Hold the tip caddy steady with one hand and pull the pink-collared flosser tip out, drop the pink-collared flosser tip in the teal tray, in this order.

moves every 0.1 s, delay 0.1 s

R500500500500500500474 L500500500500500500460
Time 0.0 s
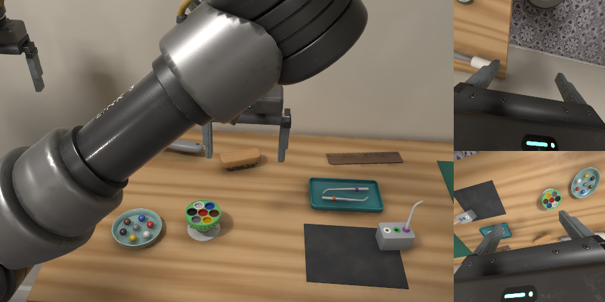C539 R510625406500600500400500509110e515536347 L397618449500600500400500509110e345532407

R506502499502500500500 L503501498498498499460
R515507496505499500500 L509502494496495497460
R529512493509499500500 L517503490493490495500
R541518490512499499500 L523504487490487493460
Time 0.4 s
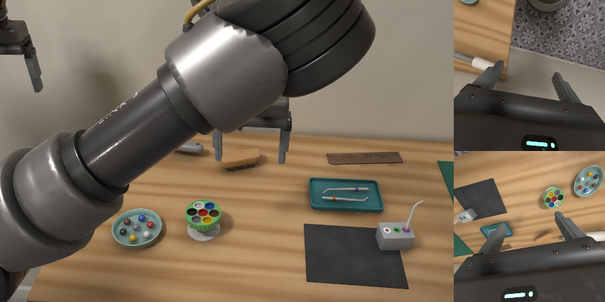C539 R513627405500600504400500508087e517537344 L399618448502600497400503505089e345533408

R549521488514499499500 L527505486488485492460
R552524488515498499500 L528506485487484491460
R552524488516498499500e517544451 L528505485488484491468
R553524488516498499500e509533455 L527505485488483491500
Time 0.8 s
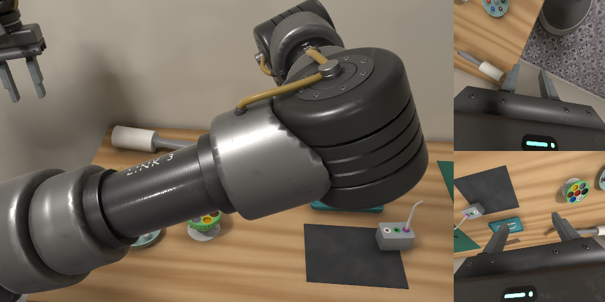C539 R532635401500598522400498506084e527553328 L409620443514598483402512484031e345539414

R554522487516498498500 L527505486488484491500
R554522487516498498500 L527505486487484491500
R555522487516498498500 L528505486487484491500
R555523487517498499500 L529504486487483491500
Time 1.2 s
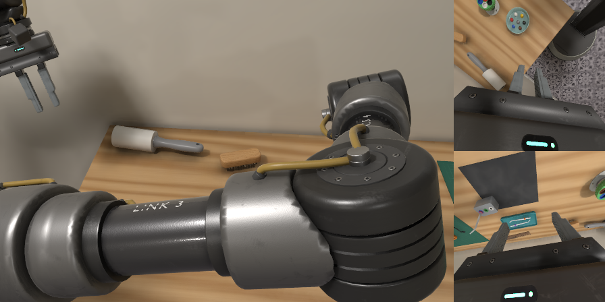C539 R551644397500591542400498502084e529563313 L420622437530592473410518461021e342547421

R555523487517499499500 L528504487488484491500
R554523488516499499500 L528504487488484490500
R550524492515499499500 L527504487488484491500
R546526497514499498500 L527504488487484491500
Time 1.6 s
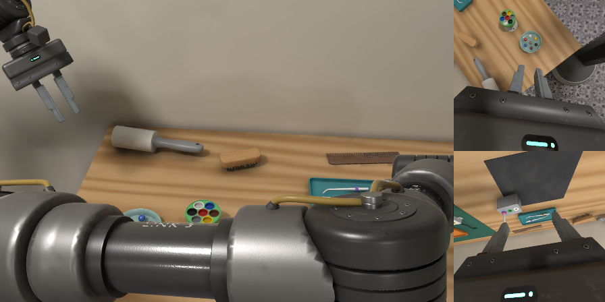C539 R572653393499580560400498500084e530570308 L431624432547582467423520440021e338558427

R536524501511499498500 L524503489489486492500
R526519502508499499500 L518502492492489494500
R514510502 L510501495496494496500
L504500497
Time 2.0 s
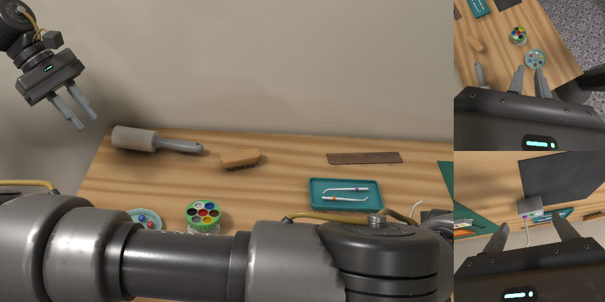C539 R585661393498572570400499498084e533582312 L439625429559573466436517425021e336569431

R501499500501501499500
hold
hold
hold
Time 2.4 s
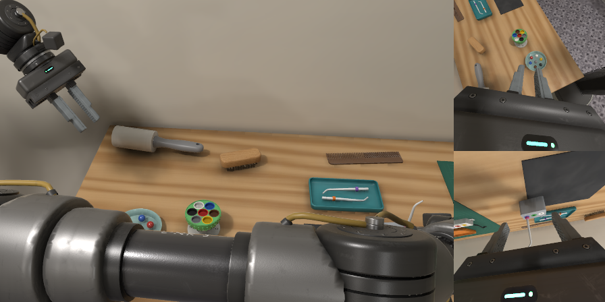C539 R585662393499571571400500498084e534583313 L440625428560572466437518425021e336570432

R497505506
R494511513
R493519522
R495523526
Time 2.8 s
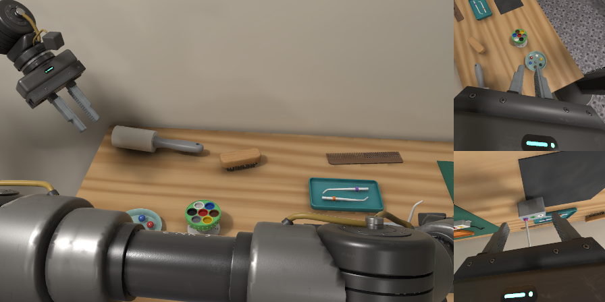C539 R584664396499571571400500498084e534584314 L440625428560572466437518425021e336570432

R497523525
R499519520500500500500
R499513513 L499500500
R499507507
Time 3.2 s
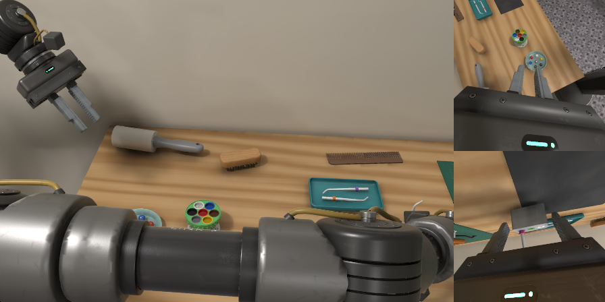C539 R583673405499571571400500498084e535591322 L440625428560572466437518425021e336570432

R500503503
hold
R500500500
hold
hold
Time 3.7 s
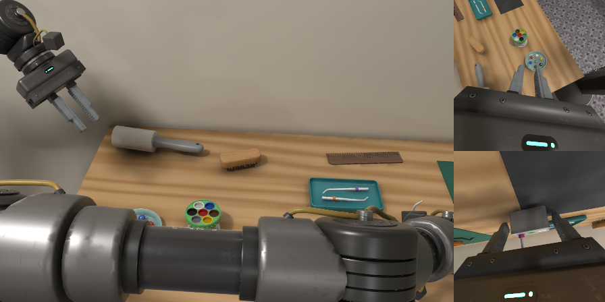C539 R583674406499571571400500498084e536593324 L440625428560572466437518425021e336570432

hold
hold
R499499500
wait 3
R500499500500500500460
R500499500500500500460
R500499500500500500460
R500500500500500500460
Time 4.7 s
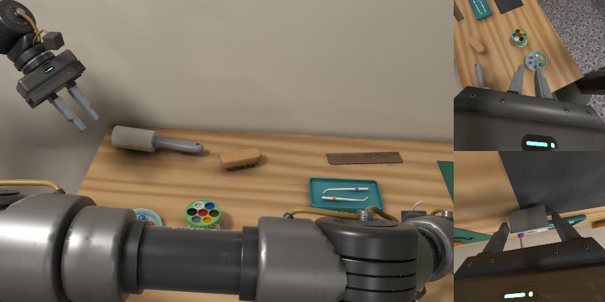C539 R583674406499571571400500498079e536592324 L440625428560572466437518425021e336570432

R500500500500500500460
R499500500500500500490
R499500500500500500490
R499500500500500500490
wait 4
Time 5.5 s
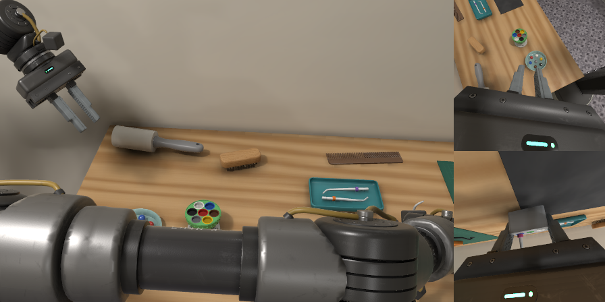C539 R583674406499571571400500498060e536592323 L440625428560572466437518425021e336570432

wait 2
R500492500 L502500499499499499500
R498483500500499500500 L506500498498497499500
R491473501500497500500 L509501496497496498500
R480471501500494500500 L511502495496495497500
R465474502500489500500 L512502494496495497500
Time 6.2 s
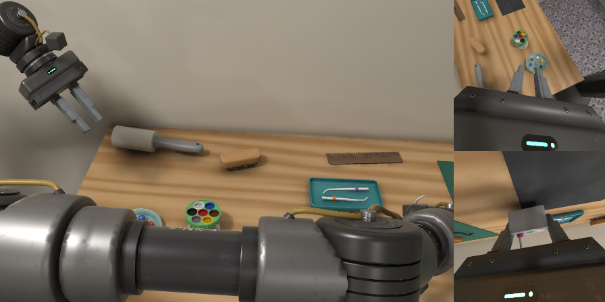C539 R582669407498571571400500497060e535590321 L442625428562571466439517422021e336572432

R452480504500484500500 L513502495495494497500
R443485505500481501500 L514502495495494497500
R440488505500480501500 L514503495496494497500
R438488505500480501500 L514502495496494496500
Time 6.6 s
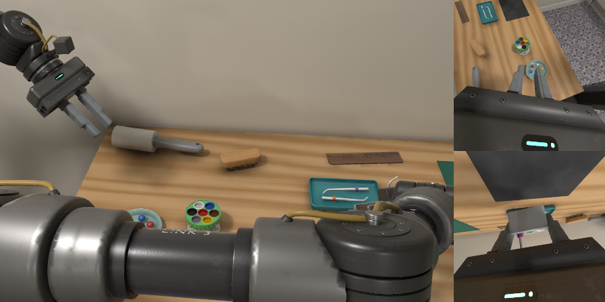C539 R566660408486571569402501480060e534584316 L447626426567566467445514417021e337577432

R438488504500479500500 L513502494496494496500
R437488504500479500500 L513502494496494497500
R438488504500479500500 L513502495496495497500
R437489504500480501500 L514503495496495497500
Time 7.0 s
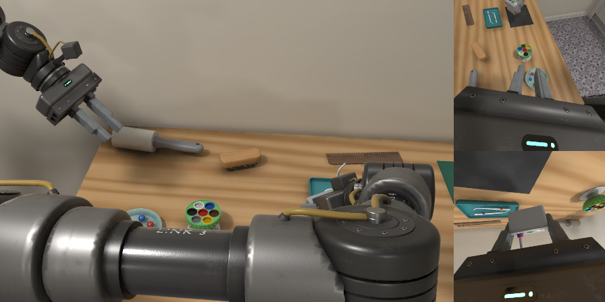C539 R543656409469571563411501455060e533580313 L452627424572562469453512413021e339582433

R438490503500480501500 L514503496495494497500
R437492503500479501500 L514502495495494497500
R438492503500479500500 L513502495496494497500
R437494503500479501500 L513502495496494496500
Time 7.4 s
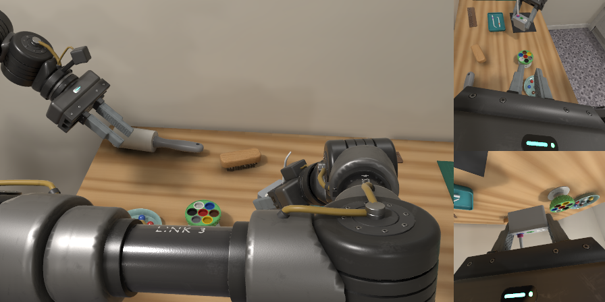C539 R520652410453571553425500433060e534580315 L457628422577557471459508409021e341587432

R437494503500479501500 L514502495496494496500
R438495503500479501500 L513503495496494497500
R440495503500480500500 L514503495496495497500
R442496502500481500500 L514504495496495497500
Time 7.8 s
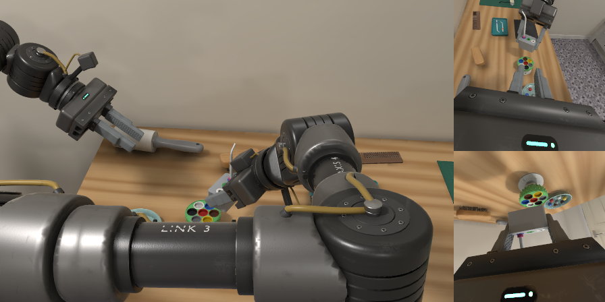C539 R496650412440571538446500416060e535585322 L463629420581552474467504406021e343592432

R447495502500482500500 L516504495496495497500
R459496501500486500500 L519507494497495498500
R472497501500490500500 L523510493498497498500
R487499500 L525513492
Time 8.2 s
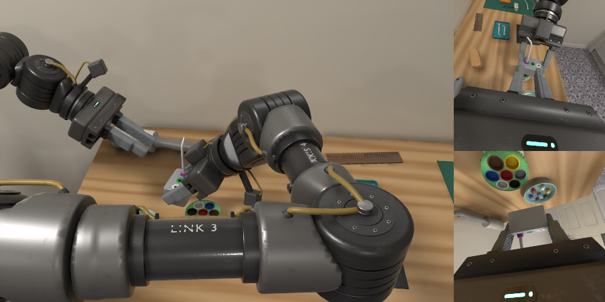C539 R476649412433571523467500406060e536595334 L469631418585548477473501404021e347596430

R495499500 L523513493
L517509495
L510505497
L504502498
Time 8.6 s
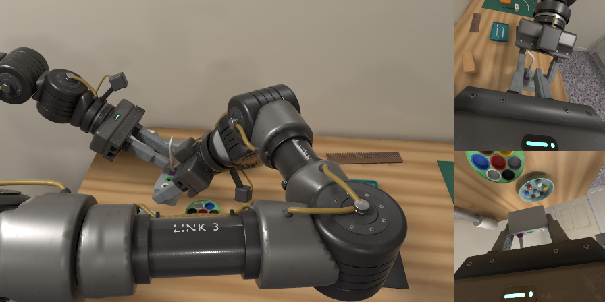C539 R473648412432571521471500404060e536597337 L478635416585547477474500404021e355600426

hold
L500500500
hold
hold
L500500500500500500479
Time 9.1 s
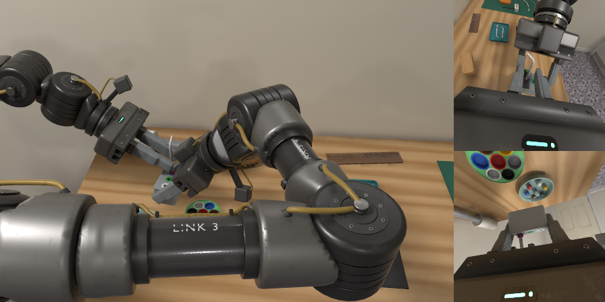C539 R473648412432571521471500404060e536597337 L479636415585547477474500403021e357600425

hold
hold
hold
hold
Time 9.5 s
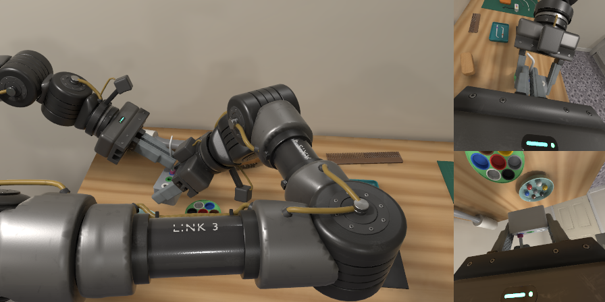C539 R473648412432571521471500404060e536597337 L479636415585547477474500403004e357600425

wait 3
L499498500
L499496500
L499492500
L499488500
L500485500
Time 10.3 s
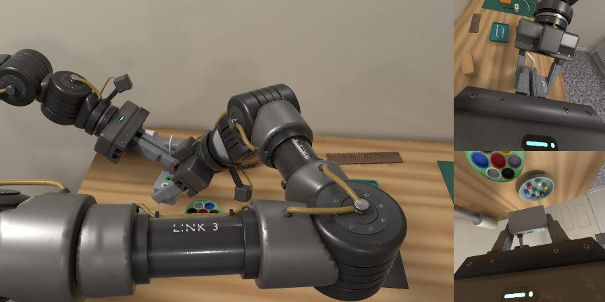C539 R473648412432570521471501404060e536596336 L479635415585547477474500403004e357599425

L500484500
L499487500
L499491500
hold
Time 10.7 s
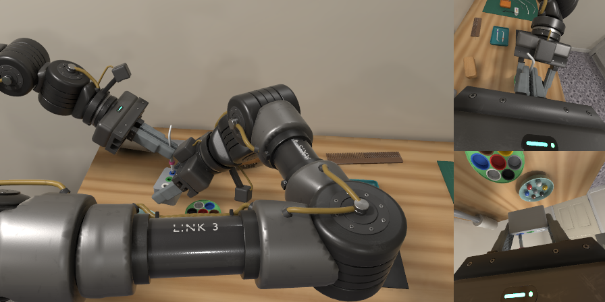C539 R473648412432571521471500404060e536597336 L479630415585547477474500403004e357596426

L500498500
hold
hold
R506503498500501500500
R515506497500503500500
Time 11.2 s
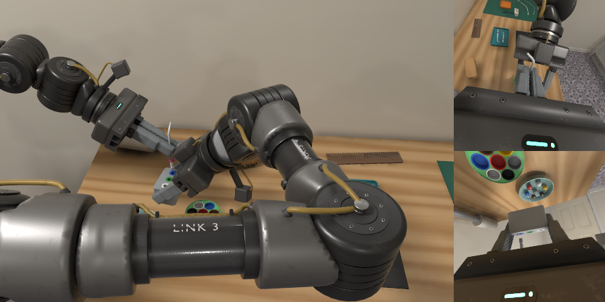C539 R473648412432571521471500404060e536597337 L479629415585547477474500403004e357595426

R529508496500507500500
R541507497500511500500
R552505497500516500500
R558504498500519500500e498476470
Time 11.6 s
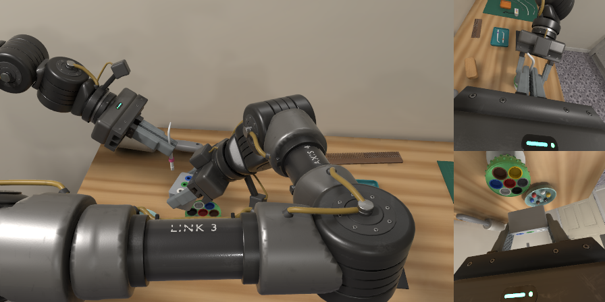C539 R482651411434571526464500407060e536592330 L479629415585547477474500403004e357595426

R560503498500521499500e496479472
R561503498500522500500
R561503497500521500500
R562503498500521500500
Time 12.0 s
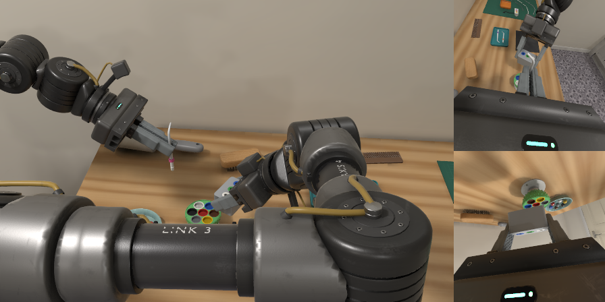C539 R504653411443571541441500419060e535584320 L479629415585547477474500403004e357595426

R560505498500521499500
R560507498500521499500
R561508497501521499500
R562509497501521500500
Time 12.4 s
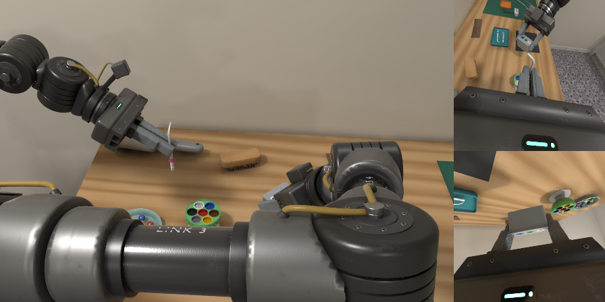C539 R528655410456571555421499438060e534580315 L479629415585547477474500403004e357595426

R563510496500522500500
R562511496500522500500
R562511496500521499500
R562511497500521499500
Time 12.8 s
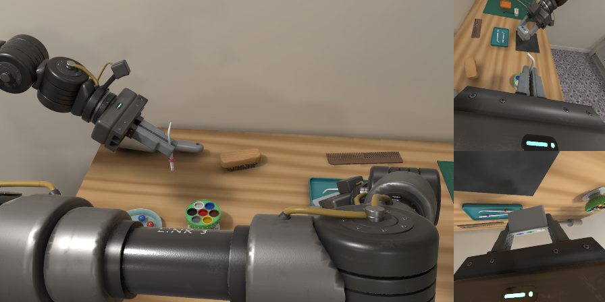C539 R551658408473571565407499462060e534581314 L479629415585547477474500403004e357595426

R559511497500520499500
R556513497500520500500
R544518497500516500500
R531522498500511500500
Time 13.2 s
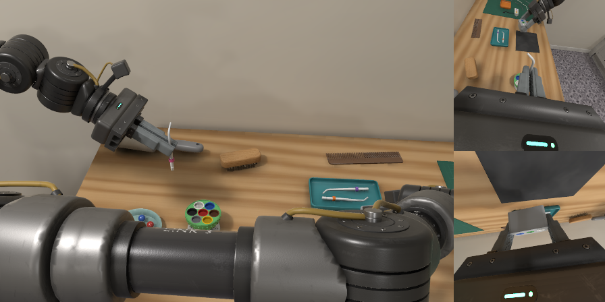C539 R574663407491571570401500488060e535586318 L479629415585547477474500403004e357595426

R516524500500506499500
R506522501
R500516501
R499509500
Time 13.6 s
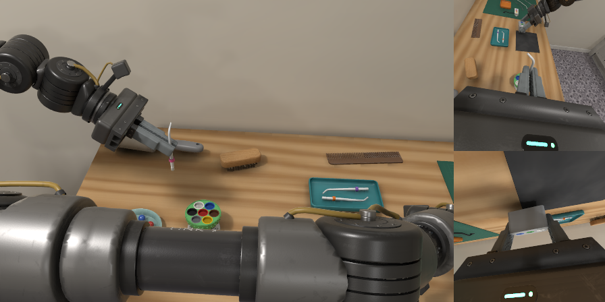C539 R583671406499571571400500498060e535591323 L479629415585547477474500403004e357595426

hold
hold
hold
R499500500500500500516
hold
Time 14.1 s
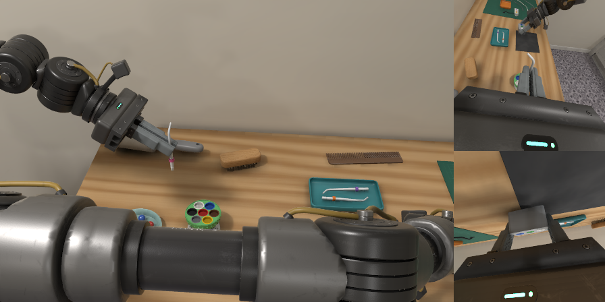C539 R583674406499571571400500498060e536592323 L479629415585547477474500403004e357595426

hold
hold
hold
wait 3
R500489497
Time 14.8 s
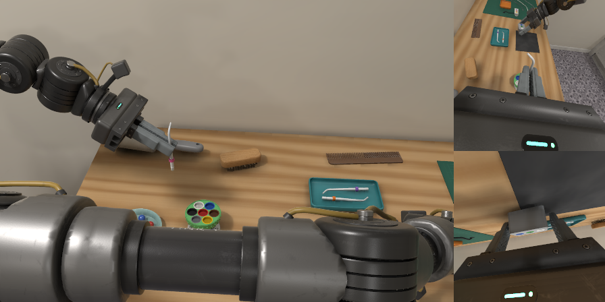C539 R583674406499571571400500498076e536592323 L479629415585547477474500403004e357595426

R499477495
R496464493500498501500
R488459495501496501500
R476463498503491502500
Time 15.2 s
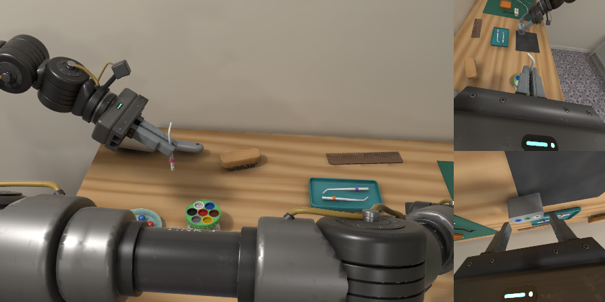C539 R582665405498571571400500497076e535588320 L479629415585547477474500403004e357595426

R463472502505487504500
R452481506506482505500
R447486507507480506500
R444488508507479506500
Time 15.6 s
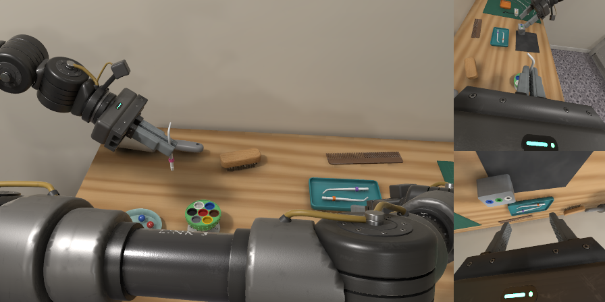C539 R568655405482566573402496479076e534582314 L479629415585547477474500403004e357595426

R444488507507480506500
R443487507507479505500e500502499
R443487507507479506500e501505499
R444487507507479506500e501505504
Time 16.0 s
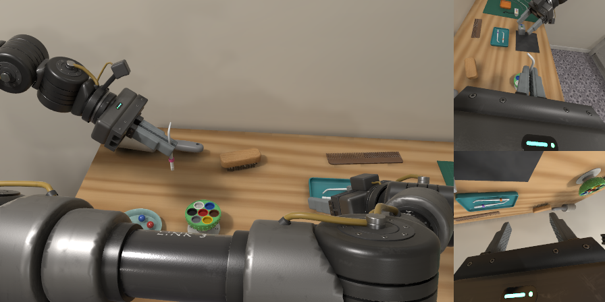C539 R547650408458557571412493454076e533581312 L479629415585547477474500403004e357595426

R445488506507479506500
R445488506507479505500
R445486506507480506500
R444487505507480506500
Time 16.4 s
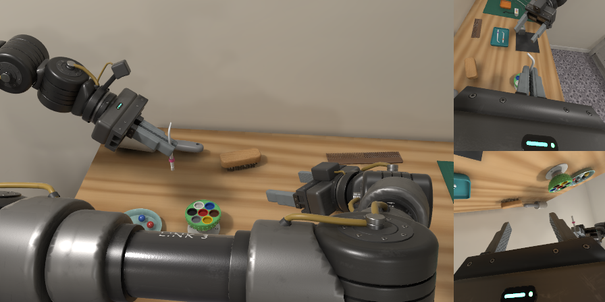C539 R526645411437547561428492431076e534583314 L479629415585547477474500403004e357596426

R445487504507479506500
R446487504507479505500
R446487504506480505500
R446488504506480505500
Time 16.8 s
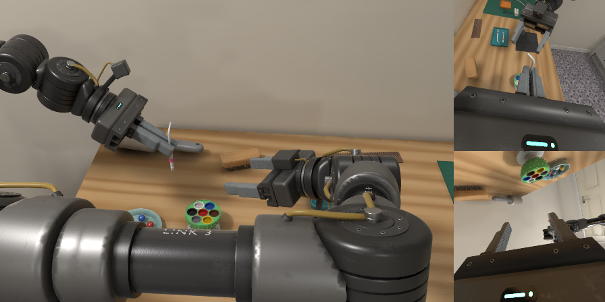C539 R506640412419537546449495414076e535585319 L479629415585547477474500403004e357596426

R447488505507481506500
R450490506506484505500
R455492506504488503500
R462495506
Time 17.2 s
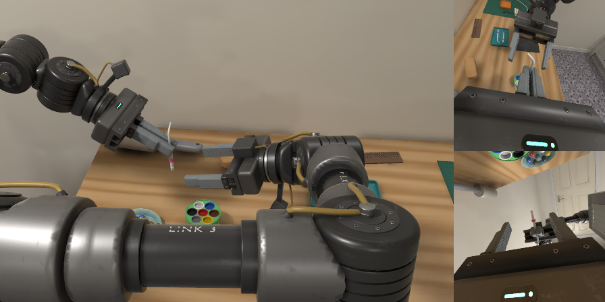C539 R486636414409529528470499405076e536591327 L479629415585547477474500403004e357596426

R469499506501497501500
R480501505
R488502503
hold
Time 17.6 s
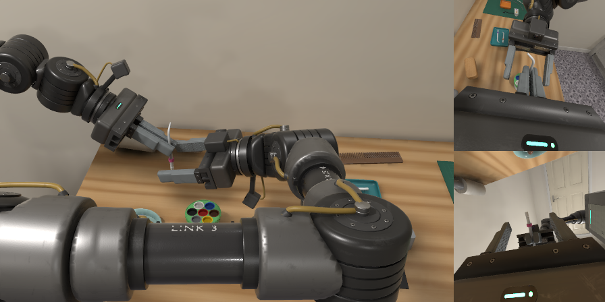C539 R475636416407527525474500403076e536595331 L479629415585547477474500403004e357596426

hold
hold
R500499500500500500460
R499500500500500500460
R499500500500500500460
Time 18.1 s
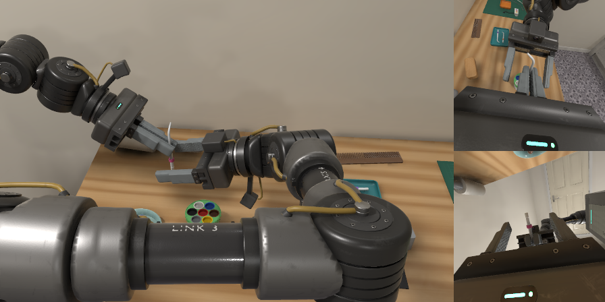C539 R475636416407527525474500403070e536595331 L479629415585547477474500403004e357596426

R500500500500500500460
R500499500500500500460
R500499500500500500473
hold
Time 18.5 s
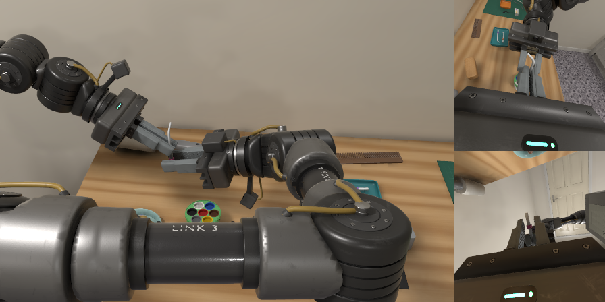C539 R475636416407527525474500403013e536595331 L479629415585547477474500403004e357596426

hold
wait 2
L499500500500500500520
hold
hold
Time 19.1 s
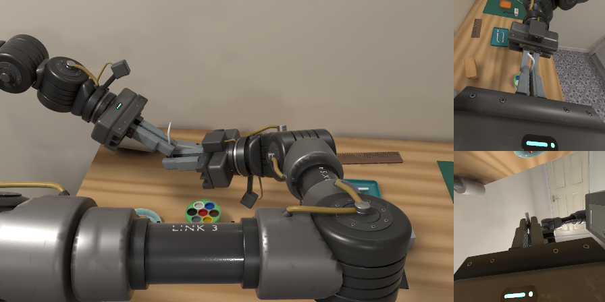C539 R475636416407527525474500403009e536595331 L479629415585547477474500403004e357596426

hold
hold
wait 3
R507501499500500498500 L494496501500500500540
R516503498500500497500 L488492503500500500540
